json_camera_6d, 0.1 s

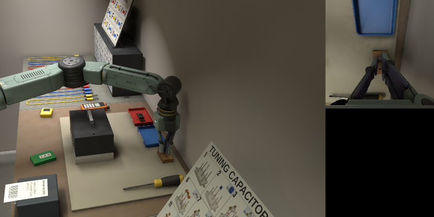R 6 149 1275, -7 89 45, 95 -8 31, 8. Base. Camera 750, 7 -89 -45
{"arm": {"position": [0.006, 0.149, 1.275], "rotation": [-0.315, -0.446, 0.838, 0.947, -0.082, 0.312], "gripper": 0.008}, "base": [0.000, 0.000, 0.000]}

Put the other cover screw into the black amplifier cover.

{"arm": {"position": [0.007, 0.135, 1.268], "rotation": [-0.315, -0.445, 0.838, 0.946, -0.081, 0.313], "gripper": 0.005}, "base": [0.000, 0.000, 0.000]}
